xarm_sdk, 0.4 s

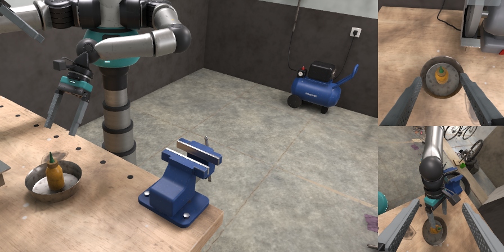R 405 -179 399, 20 74 -64, 92 7 38, 80. L 500 -133 174, 53 -35 -77, -54 -84 2, 71. Camera 1312 52 647, -84 18 -50, 18 98 6
right.set_servo_cartesian([404.6, -178.7, 399.1, 149.6, -42.2, 116.1])
right.set_gripper_position(850)
left.set_servo_cartesian([500.1, -133.5, 174.1, 178.8, -39.7, -31.9])
left.set_gripper_position(755)

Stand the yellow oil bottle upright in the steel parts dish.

right.set_servo_cartesian([404.6, -178.8, 399.0, 149.6, -42.1, 116.1])
left.set_servo_cartesian([481.1, -121.2, 217.4, 178.8, -39.3, -31.9])
left.set_gripper_position(850)
